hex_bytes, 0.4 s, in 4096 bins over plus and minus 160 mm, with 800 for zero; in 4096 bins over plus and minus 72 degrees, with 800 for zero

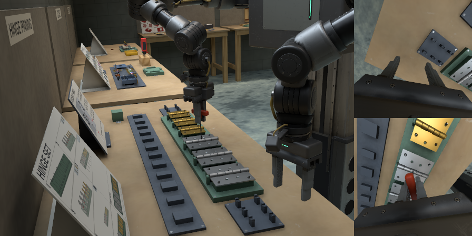R 57 399 1199, 1 100 0, 67 -1 75, 15. L 228 410 717, 0 100 0, -54 0 84, 66. Base. Camera 514, -2 31 95, 100 6 0

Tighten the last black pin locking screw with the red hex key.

8037FF7F68007FFCD3FFF800800800800800800656800800800
